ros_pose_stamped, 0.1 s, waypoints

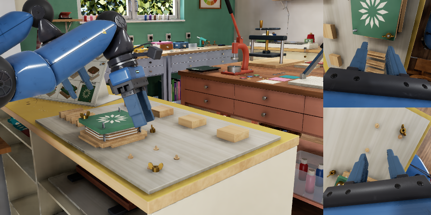R 502 -158 943, 13 -34 -93, -83 -55 9, 43. L 461 77 984, 37 -15 -92, -91 13 -39, 40. Base. Camera 78 -758 1163, 60 76 -25, 78 -63 -2
right_pose: {position: {x: 0.5017, y: -0.1584, z: 0.9430}, orientation: {x: 0.870, y: -0.457, z: 0.140, w: 0.124}}
right_gripper: {position: 0.0426}
left_pose: {position: {x: 0.4606, y: 0.0770, z: 0.9841}, orientation: {x: -0.633, y: 0.747, z: -0.178, w: 0.094}}
left_gripper: {position: 0.0405}
base: {forward: 0.0000, left: 0.0000, turn_left: 0.000}

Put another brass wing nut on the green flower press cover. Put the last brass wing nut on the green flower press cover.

right_pose: {position: {x: 0.4948, y: -0.1732, z: 0.9407}, orientation: {x: 0.848, y: -0.486, z: 0.158, w: 0.142}}
left_pose: {position: {x: 0.4676, y: 0.0724, z: 0.9837}, orientation: {x: -0.595, y: 0.776, z: -0.179, w: 0.106}}
base: {forward: 0.0002, left: 0.0001, turn_left: -0.001}
